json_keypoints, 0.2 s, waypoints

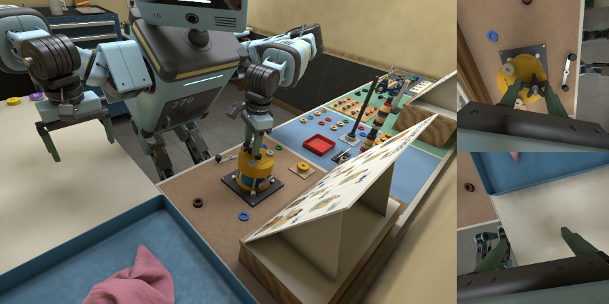R 295 -439 211, 0 0 -100, 0 -100 0, 110. L 471 -37 141, 0 0 -100, -93 37 0, 48. Base. Camera 862 -513 577, -57 55 -61, 66 75 6
{"right": {"points": [294.7, -439.0, 330.7, 294.8, -374.0, 210.7, 294.7, -504.0, 210.7]}, "left": {"points": [471.3, -37.4, 261.5, 439.8, -24.9, 141.5, 502.6, -50.1, 141.5]}, "base": [0.0, 0.0, 0.000]}

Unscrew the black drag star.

{"right": {"points": [294.5, -439.2, 330.7, 294.7, -374.1, 210.7, 294.6, -504.1, 210.7]}, "left": {"points": [470.3, -37.7, 261.4, 442.9, -28.4, 141.5, 497.6, -46.4, 141.4]}, "base": [0.0, 0.1, 0.000]}
